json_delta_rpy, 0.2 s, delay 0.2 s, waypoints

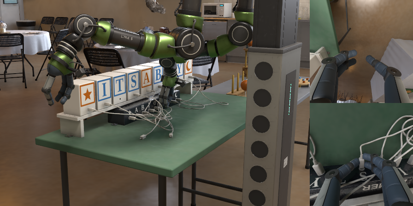R 443 -180 835, 12 14 -98, -9 99 13, 6, tips 0 -11 144, 12 11 146, -12 12 147. L 379 590 1023, 26 0 -96, 0 100 -1, 21, tips 0 19 146, 12 -19 146, -12 -19 146. Base. Camera -579 1534 1328, 52 -82 -24, -85 -53 -1

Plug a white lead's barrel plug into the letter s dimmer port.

{"right": {"position": {"x": 16.6, "y": 0.1, "z": 1.6}, "rotation": {"roll": 0.2, "pitch": 0.0, "yaw": -0.2}, "grip": 0.00, "thumb": {"thumb_x": 0.0, "thumb_y": 13.6, "thumb_z": -6.0}, "index": {"index_x": 0.0, "index_y": -11.3, "index_z": -4.5}, "middle": {"middle_x": 0.0, "middle_y": -12.2, "middle_z": -5.1}}, "left": {"position": {"x": 1.2, "y": 0.4, "z": -0.5}, "rotation": {"roll": 0.0, "pitch": 0.1, "yaw": 0.0}, "thumb": {"thumb_x": 0.0, "thumb_y": 0.6, "thumb_z": 0.0}, "index": {"index_x": 0.0, "index_y": -0.6, "index_z": 0.5}, "middle": {"middle_x": 0.0, "middle_y": -0.2, "middle_z": 0.4}}, "base": {"forward": 0.2, "left": 0.2, "turn_left": 0.0}}
